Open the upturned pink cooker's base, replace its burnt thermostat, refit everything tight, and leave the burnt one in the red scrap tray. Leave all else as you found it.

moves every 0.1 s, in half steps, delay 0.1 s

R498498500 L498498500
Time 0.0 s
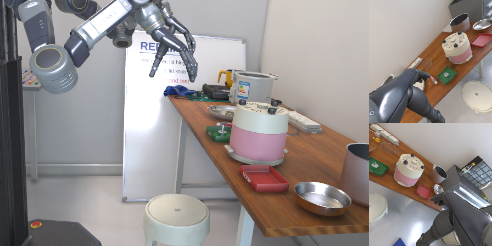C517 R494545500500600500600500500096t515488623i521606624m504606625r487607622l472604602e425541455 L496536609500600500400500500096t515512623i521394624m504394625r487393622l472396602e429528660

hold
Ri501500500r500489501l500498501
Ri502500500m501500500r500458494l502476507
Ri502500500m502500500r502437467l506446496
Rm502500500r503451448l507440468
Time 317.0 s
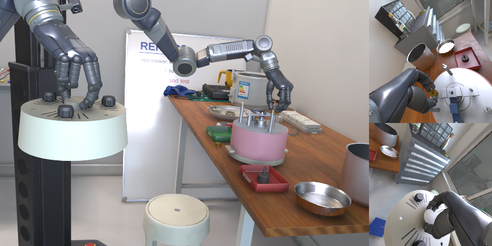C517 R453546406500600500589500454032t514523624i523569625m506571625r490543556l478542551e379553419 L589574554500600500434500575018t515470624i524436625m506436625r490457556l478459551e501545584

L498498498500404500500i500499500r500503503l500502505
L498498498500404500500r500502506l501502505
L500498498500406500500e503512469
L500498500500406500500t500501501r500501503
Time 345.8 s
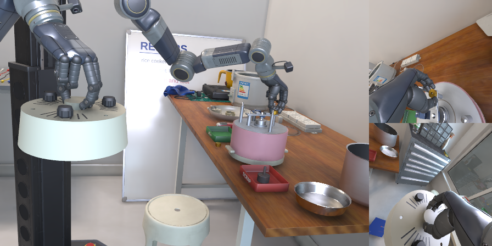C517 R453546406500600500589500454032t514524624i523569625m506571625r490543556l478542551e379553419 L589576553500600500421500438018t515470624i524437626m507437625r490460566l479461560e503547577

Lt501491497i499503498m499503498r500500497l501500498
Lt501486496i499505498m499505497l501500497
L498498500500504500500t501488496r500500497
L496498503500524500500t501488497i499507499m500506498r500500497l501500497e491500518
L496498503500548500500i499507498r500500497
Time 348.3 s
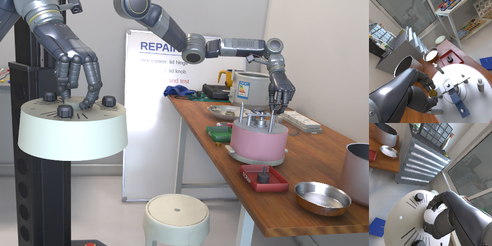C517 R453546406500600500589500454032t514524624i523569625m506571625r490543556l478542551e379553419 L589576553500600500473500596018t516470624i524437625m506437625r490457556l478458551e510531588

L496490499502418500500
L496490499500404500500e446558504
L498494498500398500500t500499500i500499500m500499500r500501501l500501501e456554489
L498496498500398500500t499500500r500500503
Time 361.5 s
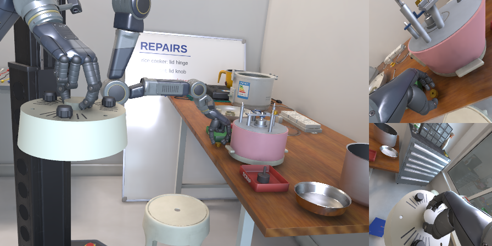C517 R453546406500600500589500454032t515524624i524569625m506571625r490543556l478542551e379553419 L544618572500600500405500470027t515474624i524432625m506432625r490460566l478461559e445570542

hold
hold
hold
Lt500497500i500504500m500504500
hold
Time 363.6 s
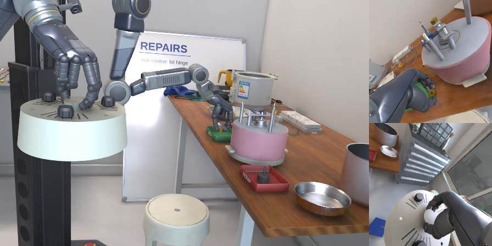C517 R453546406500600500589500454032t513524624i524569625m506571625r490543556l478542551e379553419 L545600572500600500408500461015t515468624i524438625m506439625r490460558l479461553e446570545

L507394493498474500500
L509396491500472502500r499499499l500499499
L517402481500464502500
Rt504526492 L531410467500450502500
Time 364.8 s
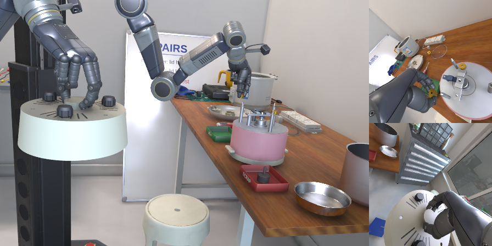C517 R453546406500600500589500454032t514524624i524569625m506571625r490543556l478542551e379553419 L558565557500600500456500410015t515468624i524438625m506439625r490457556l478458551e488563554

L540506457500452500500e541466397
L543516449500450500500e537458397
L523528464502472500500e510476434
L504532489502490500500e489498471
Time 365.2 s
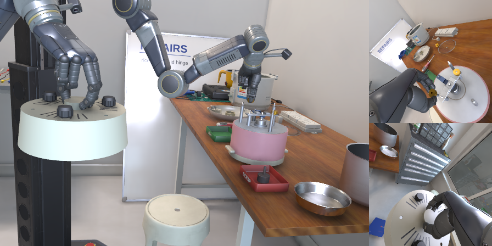C517 R453546406500600500589500454032t514524624i524569625m506571625r490543556l478542551e379553419 L566567548499600500485500401015t515468624i524438625m506439625r490457556l478458551e495557534

L496524503e488504486
L497514505e491502491
hold
hold
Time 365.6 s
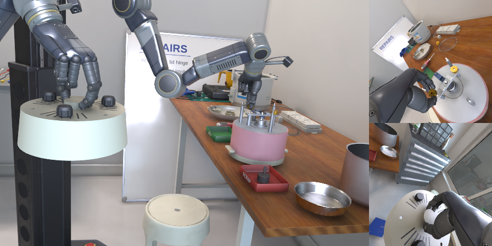C517 R453546406500600500589500454032t514524624i524569625m506571625r490543556l478542551e378553419 L566572548500600500487500401015t515468624i524438625m506439625r490457556l478458551e493557529

L500500500
hold
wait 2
L498500502
L500502500
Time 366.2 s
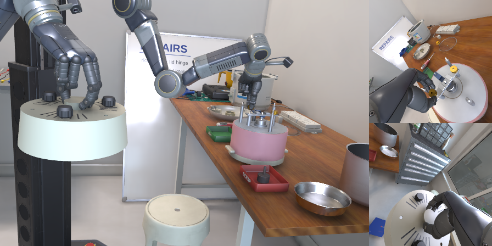C517 R453546406500600500589500454032t514524624i524569625m506571625r490543556l478542551e378553419 L566572547500600500487500401015t515468624i524438625m506439625r490457556l478458551e493557529

L500506500498502498500
L500506500
L498506502500500500500
hold
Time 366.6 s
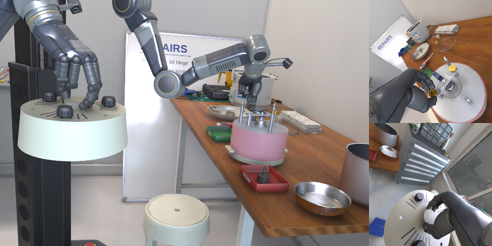C517 R453546406500600500589500454032t514524624i524569625m506571625r490543556l478542551e379553419 L566574547500600499486499401015t515468624i524438625m506439625r490457556l478458551e492557529

L500502502
hold
hold
L498500500
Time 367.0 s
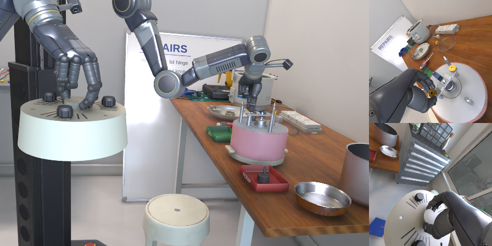C517 R453546406500600500589500454032t514524624i524569625m506571625r490543556l478542551e379553419 L566574547500600500487500401015t515468624i524438625m506439625r490457556l478458551e492557529

hold
hold
hold
L500504500
L500506500
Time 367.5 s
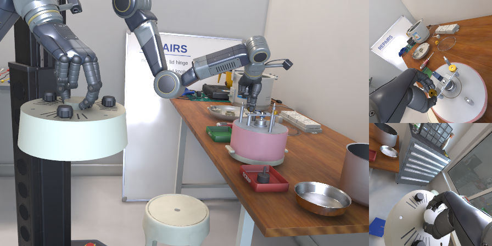C517 R453546406500600500589500454032t514524624i524569625m506571625r490543556l478542551e379553419 L566574547500600500487500401015t515468624i524438625m506439625r490457556l478458551e492557529

L498508500
hold
hold
L500500500
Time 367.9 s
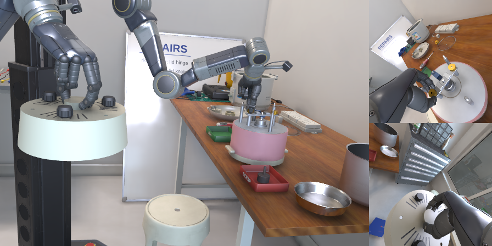C517 R453546406500600500589500454032t514524624i524569625m506571625r490543556l478542551e379553419 L566576547500600500487500401015t514468624i524438625m506438625r490457556l478458551e492558530

hold
Lt502489497i500505499m499507497
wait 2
L498500502500504500500
L498498502500524500500
L498498500500546500500
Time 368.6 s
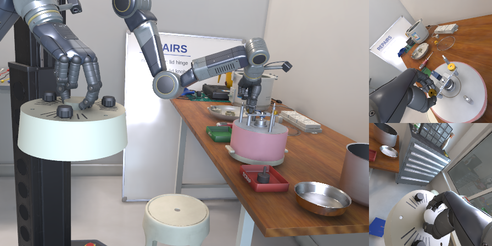C517 R453546406500600500589500454032t514524624i524569625m506571625r490543556l478542551e379553419 L566576547500600500485500401014t515467624i525439625m505438625r490457556l478458551e491558530

L498500502500568498500t500494498i499503499m501505498
L498500502498586498500
L498500502500592500500t500493498
L498500500500592500500
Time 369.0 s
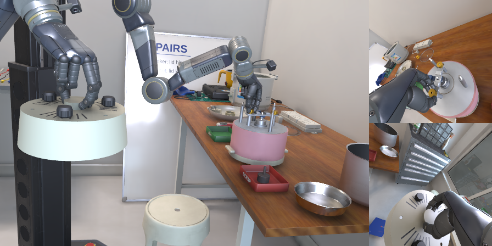C517 R453546406500600500589500454032t514524624i524569625m506571625r490543556l478542551e379553419 L566576547500600499434500425014t515468624i524439625m506439625r490457556l478458551e483564536

L498500500500594500500t500491498
L498500502500594500500t500492498
L498498502500594500500t500491497
L498498502500594500500t500489497i499504499m500506498
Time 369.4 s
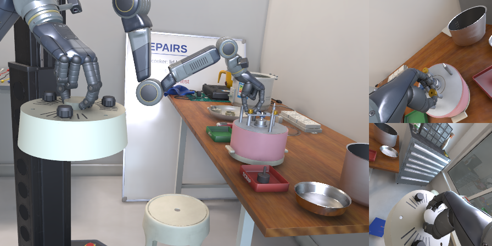C517 R453546406500600500589500454032t514524624i524569625m506571625r490543556l478542551e379553419 L566576548500600500401500485014t515468624i524439625m506439625r490457556l478458551e476567543

L498500502500594498500
L498498502498590498500
L500498500498576500500t500489496
L500498500500558500500i499505498
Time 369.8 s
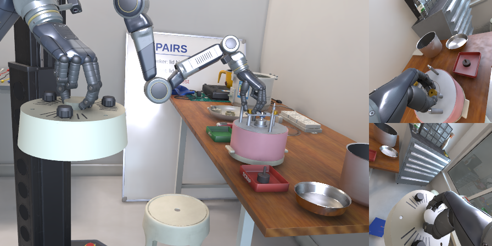C517 R453546406500600500589500454032t514524624i524569625m506571625r490543556l478542551e379553419 L566576548500600500413500550014t516468624i524439625m506439625r490457556l478458551e481566547

L498498500500532500500
hold
hold
L498498500500496500500t499491498i499503499m500504498
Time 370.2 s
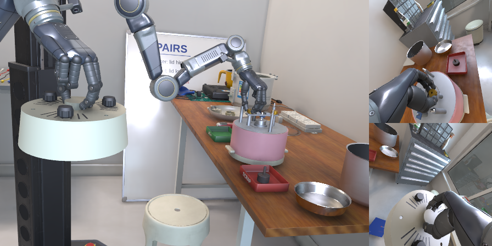C517 R453546406500600500589500454032t514524624i524569625m506571625r490543556l478542551e379553419 L566576548500600500425500566014t516468623i525439625m506439625r490457556l478458551e487564548

L500498500500490500500t500497500i500501500m500502500
L500496500500476500500t500501500i500499500m500499500
L498494500500458500500t500502500i500498500m500498500
L498490500500434500500
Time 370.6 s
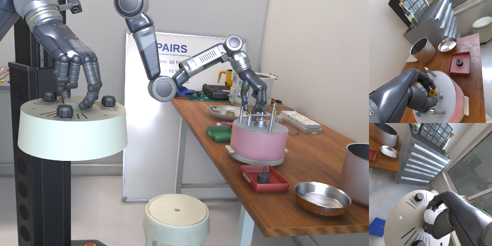C517 R453546406500600500589500454032t514524624i524569625m506571625r490543556l478542551e379553419 L566575548500600500417500556017t516470624i525438625m506438625r490457556l478458551e485564548

L498488500500416500500
L498492500500410500500t501499499
L498498500500408500500i500499500m500498500r500501501l500501501
L500500500500408500500t499500500i500498500r500500503l500500503
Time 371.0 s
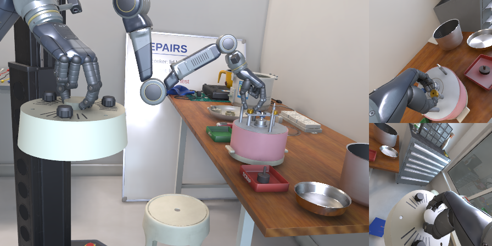C517 R453546406500600500589500454032t514524624i524569625m506571625r490543556l478542551e379553419 L566574548500600499400500497018t516470624i525437625m506437625r490457556l478458551e478567544

L500500502500408500500t499501501i499498500r500501504l501502505
L498498502502408500500r500503505l500501503
L498498502502408500500r500503504l501502505
L500500502500406500500m500499500r500502504
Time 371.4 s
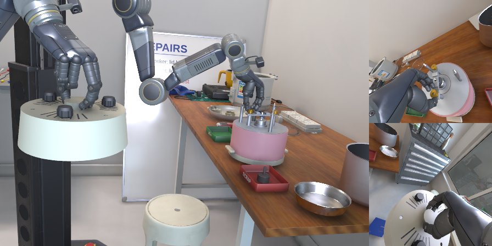C517 R453546406500600500589500454032t514524624i524569625m506571625r490543556l478542551e379553419 L566574548500600500425500434021t515471624i524435625m506435625r490460561l478460556e479566539

L500500502500410500500r500500502
L498504502500426500500r500500502
L498510502500444500500l500500501
L498510502500468500500r500499502
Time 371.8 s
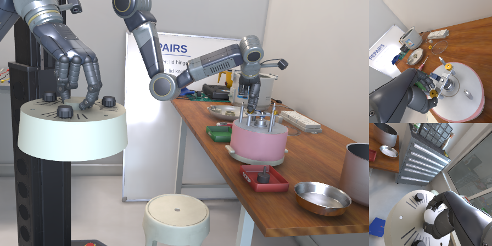C517 R453546406500600500589500454032t514524624i524569625m506571625r490543556l478542551e379553419 L566575548500600500476500403022t515471624i524435625m506434625r490461565l479461559e489560531

hold
hold
hold
Lt500495500i500503500m500504500
hold
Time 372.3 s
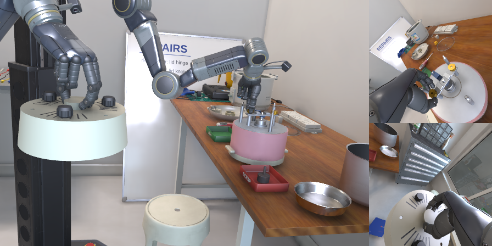C517 R453546406500600500589500454032t514524624i524569625m506571625r490543556l478542551e378553419 L566576548500600500485500401022t515471624i524435625m506434625r490460566l478461560e491558530

Lt499500500i500504500m500504500
Lt500497499i500499500m500501500
Rt504526492i497486496m500485494 Lt501491497i500501499m500503498r500500498l501500498
Lt501485496i499504499m500505498r500500497
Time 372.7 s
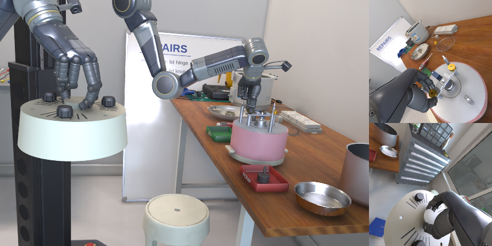C517 R453546406500600500589500454032t514523624i524569625m506571625r490543556l478542551e378553419 L566576548500600500485500401017t515470625i524437625m506437625r490460566l478461560e491558530

L498498500500512500500t501485496i499505499m500506498r500500497l501500497
L498498502500534500500m500506498r500500497
L498500502498558500500i499505498m500507497r500500497l501500497
L498500502498578500500r500500497
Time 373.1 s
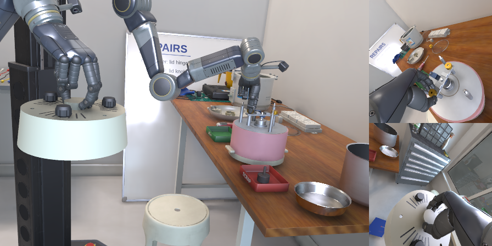C517 R453546406500600500589500454032t516523624i523569625m506570625r490543556l478542551e378553419 L566576547500600500468500405015t516467624i523438625m506437625r490460562l479461556e489560531

L496500503500590500500r500500497l500500498
L496500503500592500500r500500497l500500498
L498500502500592500500
L498500502500592500500t499487496r500499498l500499498
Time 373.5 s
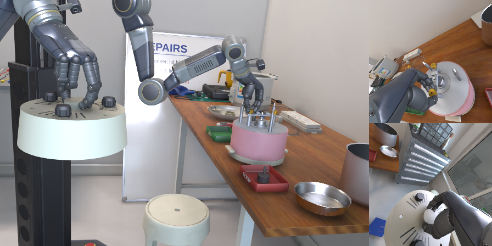C517 R453546406500600500589500454032t516523624i523569625m506570625r490543556l478542551e379553419 L566576547499600500416499446015t517467624i523438625m506438625r491460559l479461553e479566539

L498498502500592498500
Rt501527492m500487495 L499500504500592498500
L499500504500592500500r499499499l500499499
L500498502500594500500
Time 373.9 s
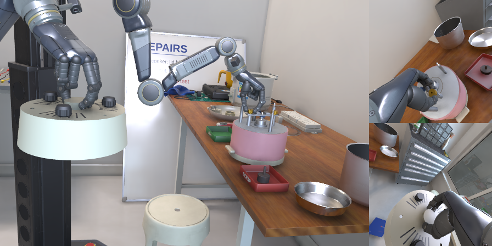C517 R453546406500600500589500454032t515523624i523569625m506571625r490543556l478542551e379553419 L566576548500600500401500512015t516467624i523438624m506438625r491459557l479460552e476567544

L500498502498584500500
L500498502498566500500t498487496r500499499l500499499
L500498502500544500500
L500498502500520500500
